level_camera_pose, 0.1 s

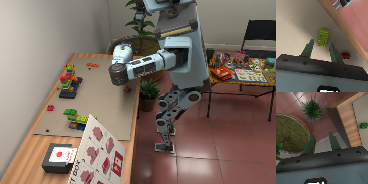R 32 761 1589, 0 100 0, -37 0 -93, 39. L -62 903 1173, -1 100 0, 46 0 -89, 47. Base. Camera 963, 1 68 73, 100 -1 0
R508690647500600500463500407039 L484726543499600500546500411047 B500500500

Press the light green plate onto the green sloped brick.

L485727544499600500548500412047
